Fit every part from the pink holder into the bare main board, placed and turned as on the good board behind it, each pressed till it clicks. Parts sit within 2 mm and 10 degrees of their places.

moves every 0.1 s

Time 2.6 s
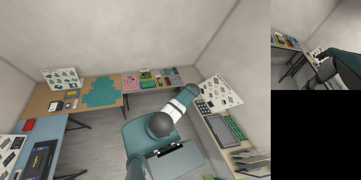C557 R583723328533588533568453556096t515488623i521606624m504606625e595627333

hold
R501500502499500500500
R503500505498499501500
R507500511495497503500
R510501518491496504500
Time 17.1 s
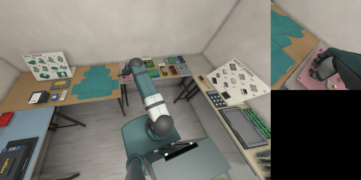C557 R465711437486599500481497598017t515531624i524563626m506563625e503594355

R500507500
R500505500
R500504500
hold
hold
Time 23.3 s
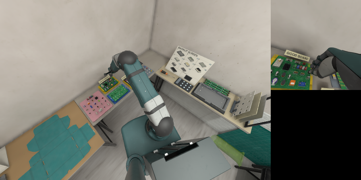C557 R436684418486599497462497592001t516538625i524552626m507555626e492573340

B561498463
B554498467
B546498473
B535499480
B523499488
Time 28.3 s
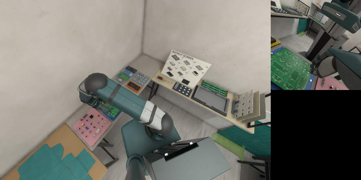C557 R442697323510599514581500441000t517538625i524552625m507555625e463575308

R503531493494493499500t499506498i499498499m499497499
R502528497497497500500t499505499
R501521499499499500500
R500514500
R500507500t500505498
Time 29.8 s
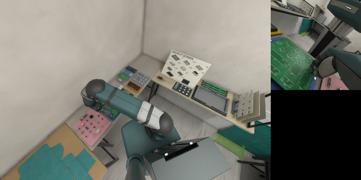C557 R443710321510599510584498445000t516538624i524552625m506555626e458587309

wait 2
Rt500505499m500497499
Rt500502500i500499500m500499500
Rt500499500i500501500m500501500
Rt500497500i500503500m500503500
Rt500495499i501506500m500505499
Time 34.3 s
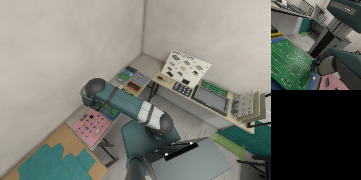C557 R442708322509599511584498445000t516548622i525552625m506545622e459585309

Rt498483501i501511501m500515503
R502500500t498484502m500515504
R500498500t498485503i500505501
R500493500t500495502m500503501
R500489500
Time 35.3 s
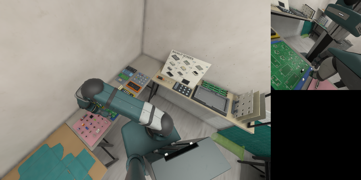C557 R440700313509599511588497452016t515531624i524562625m506562625e459578301

R488499448499484500500
R491500441499482500500
R495500438500481500500
R499500439499482500500
R502500442499482499500
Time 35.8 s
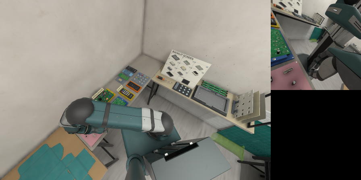C557 R436700282505599514599497483015t515532624i524562625m506562625e456577276

R505500449499484499500
R507500458499486500500
R506499470499490500500
R504499482499494500500
R502500492500497500500
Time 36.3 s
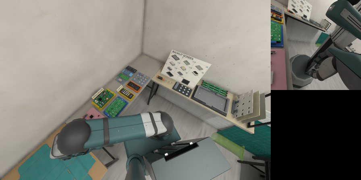C557 R438699261503599514600497506015t515532624i524562625m506562625e458576260

hold
hold
hold
hold
B501500500
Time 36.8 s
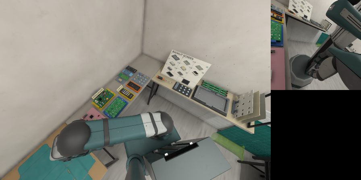C557 R439699260503599514600497506015t515532624i524562625m506562625e458576259

B506500504
B517500512
R500500501 B529501524
B540502537
R500500500 B550503544
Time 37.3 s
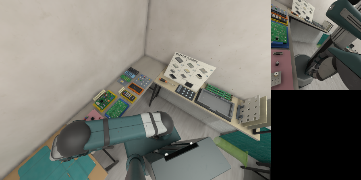C557 R439699260502599514600497507015t515532624i524562625m506562625e458576259

B557504548
B563504551
B567505551
R500500500 B568505551
B566505548
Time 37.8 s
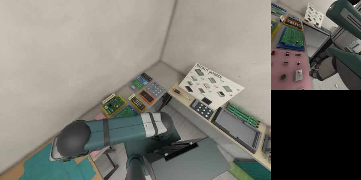C557 R439699260502599514600497507015t515532624i524562625m506562625e458576259

B561505542
B555504537
B547504529
R500500500 B537503522
B526503513
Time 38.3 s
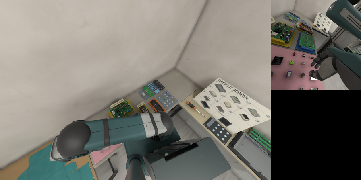C557 R439700259503599514600497507015t515532624i524562625m506562625e458576258

B513502504
hold
hold
hold
R500500501
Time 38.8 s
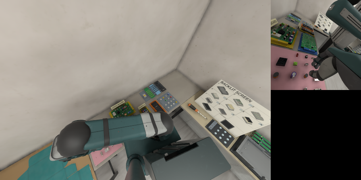C557 R439699260502599514600497507015t515532624i524562625m506562625e458576259

hold
hold
hold
hold
R500501500t500499500i500501500m500501500 B500500500
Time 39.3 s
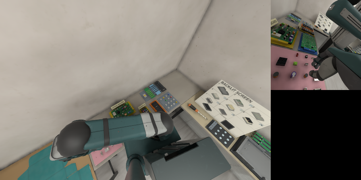C557 R439700260503599514600497506015t515532624i524562625m506562625e458576259

R497505500t500498500i500502500m500503500
R495510500500500501500
R496515500t500498500i500502500
R498518500
R500517500
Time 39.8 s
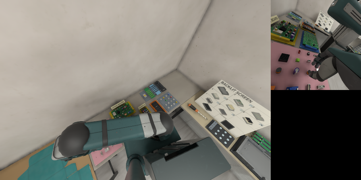C557 R437706260502599514600497506020t515529624i524564625m506565625e456581259

R500513500
R501507500
hold
hold
R500500501
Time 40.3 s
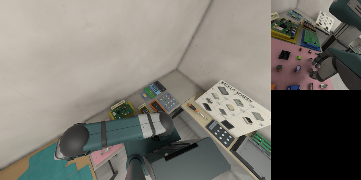C557 R437709260502599514600497506020t515529624i524564625m506565625e455584258

hold
R500500500500500500500
R500502500
R500506500
R500508501
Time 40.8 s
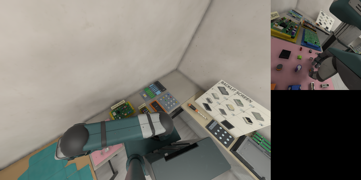C557 R437711260502599514600497506020t515529624i524564625m506565625e454585258

R500508501
R500506500
R500504500
R500502500
hold
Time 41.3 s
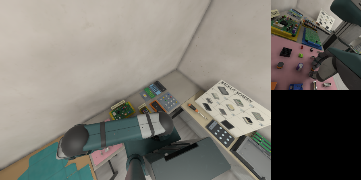C557 R437713260502599514600497506020t515529624i524564625m506565625e454587258

hold
Rt500506500i500496500m500495500
hold
Ri500496500m500495500
Rt500505500i500495500m500494500
Rt500505500m500495500
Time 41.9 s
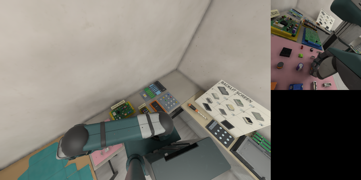C557 R437713260502599514600497506009t515535624i524560625m506559626e454587258

Ri500495500m500494500
Rt500501499i500498500m500498499
Rt500505498i499498499m500497498
Rt501509497i499498499m500496498
hold
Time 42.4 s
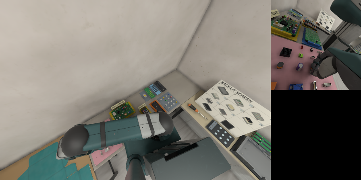C557 R437713260502599514600497506005t515537624i524558625m507557626e454587258

Ri499497499
Rt501507498m499495498
hold
R500499500
R500498500
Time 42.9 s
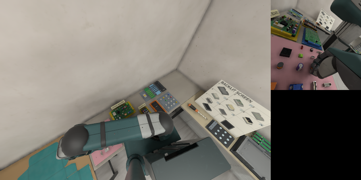C557 R437713260502599514600497506005t515537624i523558625m506557626e454587258

R500497500
R500495500
R500492500
R500489500
R500485500
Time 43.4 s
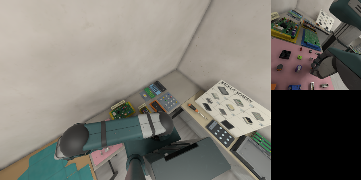C557 R437710260502599514600497506004t516537624i523558625m506556626e455585259

R501483500
R501484500t499507498
R500488500
R500493500
hold
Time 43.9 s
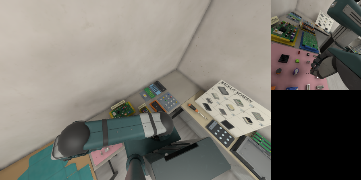C557 R437703260502599514600497506004t515537624i523558625m506556626e457579259

hold
hold
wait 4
R499496502501502502500
R498492503503505503500
R496491505505510506500
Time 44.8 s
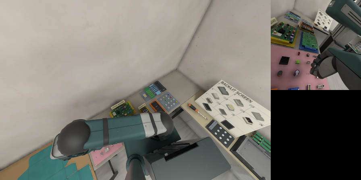C557 R436701261499599517600500501004t515537624i523558625m506556626e457577260

R494493507508514509500
R491496510510520512500
R490499511511524513500
R489500512511527514500
R488500512511528515500
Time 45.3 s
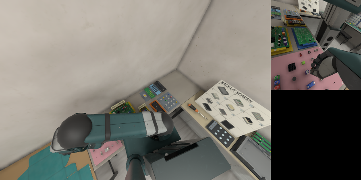C557 R431699267489592538589526463004t515537624i523558625m506556626e459572263

R488500512510530515500
R488500511509530515500
R488500510508530515500t498506498
R488501510506531514500
R489501510505532514500
